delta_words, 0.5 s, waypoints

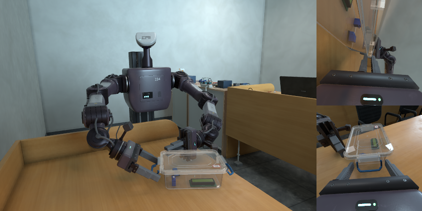R -16 334 605, 86 50 -1, -1 0 -100, 94. L 28 310 684, -82 7 -57, -5 -100 -5, 10. Camera 1123, -1 20 98, 100 3 0

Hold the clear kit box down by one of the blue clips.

R right 1 up 2 away 2 L right 0 tipaway 0 close 10
